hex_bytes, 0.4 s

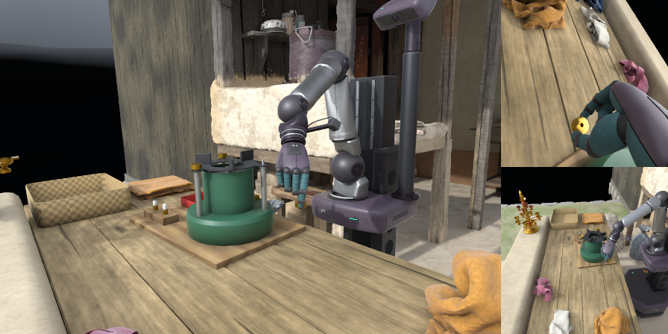R 109 234 774, 0 100 0, -11 0 -99, 10, tips 16 29 124, 15 64 125, 7 45 63, -10 42 56, -22 42 51. Base. Camera 347, -1 19 98, 100 4 0

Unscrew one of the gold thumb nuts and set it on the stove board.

85783DB607F67F585CFFF7F38027FF80080080080080080080680E7F7800800800800800800
